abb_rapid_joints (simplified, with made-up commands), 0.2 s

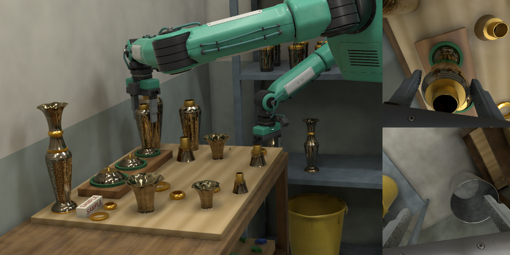R joints 64 27 -105 82 -112 62 -116, 561 -127 746, 0 0 -100, 0 100 0, 110. L joints 74 47 -80 79 80 -86 118, 678 352 984, 0 0 -100, -100 6 0, 73. Torso joints 738. Base. Camera -692 1599 1394, 67 -71 -24, -74 -67 -6
T_ROB_R: MoveAbsJ [64.3,26.6,-104.5,82.3,-112.0,62.2,-116.0], v10, fine, tool0;
T_ROB_R: g_MoveTo 110.0;
T_ROB_L: MoveAbsJ [74.4,46.9,-80.5,79.3,79.5,-85.9,118.2], v10, fine, tool0;
T_ROB_L: g_MoveTo 73.1;
Set_torso [737.8];
Set_base [0.0,0.0,0.0];

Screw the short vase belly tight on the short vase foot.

T_ROB_R: MoveAbsJ [64.3,26.6,-104.5,82.2,-112.0,62.2,-116.0], v10, fine, tool0;
T_ROB_L: MoveAbsJ [73.6,46.7,-79.0,79.1,78.9,-86.7,144.5], v30, fine, tool0;
Set_base [0.0,-0.2,0.0];
